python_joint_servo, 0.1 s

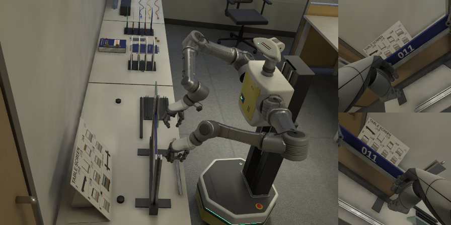R joints 116 19 -90 83 -101 77 -84, 577 163 225, 1 1 -100, 100 -9 1, 29, tips 15 28 135, 26 73 135, 7 73 135, -11 43 71. L joints 89 98 -92 125 71 -47 53, 599 403 223, 2 -2 -100, -100 9 -2, 28, tips 15 -28 134, 26 -73 135, 7 -73 135, -11 -43 71. Torso joints 605. Base. Camera 894 1442 1317, -17 -77 -61, -98 15 9
right.servo_j([2.024, 0.339, -1.577, 1.441, -1.755, 1.337, -1.473])
right.gripper.move(0.029)
right.move_thumb(0.015, 0.028, 0.135)
right.move_index(0.026, 0.073, 0.135)
right.move_middle(0.007, 0.073, 0.135)
right.move_ring(-0.011, 0.043, 0.071)
left.servo_j([1.558, 1.707, -1.613, 2.186, 1.233, -0.828, 0.920])
left.gripper.move(0.028)
left.move_thumb(0.015, -0.028, 0.134)
left.move_index(0.026, -0.073, 0.135)
left.move_middle(0.007, -0.073, 0.135)
left.move_ring(-0.011, -0.043, 0.071)
torso.move(0.605)
base.move(0.000, 0.000, 0.000)

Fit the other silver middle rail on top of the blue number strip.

right.servo_j([1.978, 0.336, -1.619, 1.561, -1.819, 1.312, -1.337])
right.gripper.move(0.028)
left.servo_j([1.491, 1.712, -1.695, 2.275, 1.037, -0.761, 1.085])
left.move_thumb(0.014, -0.028, 0.134)
left.move_ring(-0.011, -0.043, 0.070)
torso.move(0.606)
